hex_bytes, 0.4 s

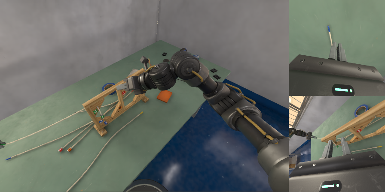R -98 399 386, -77 56 30, 61 50 62, 27. L -714 634 213, 17 98 3, -16 0 99, 5. Base. Head 0 50. Camera 726, 0 77 64, 100 0 0

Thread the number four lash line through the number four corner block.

800800800800800800C149BC78A82A7F58107F2FFF800800800800800
